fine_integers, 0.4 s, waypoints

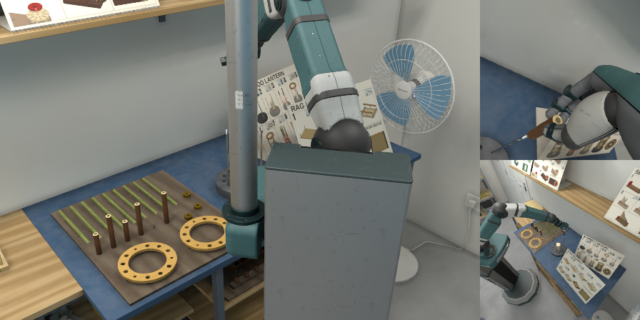R 634 356 1174, 0 0 -100, 86 51 0, 6, tips 16 36 124, 24 56 126, 6 58 125. Base. Camera -846 -12 1764, 85 21 -48, 23 -97 -2
63419,35589,117424,-15602,-27263,-8,638,1623,3580,12413,2395,5641,12557,642,5795,12483,0,0,0

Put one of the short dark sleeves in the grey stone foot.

63421,35624,116365,-15416,-27327,12,0,1772,4430,12168,2249,5028,12345,619,5431,12307,-3,0,8
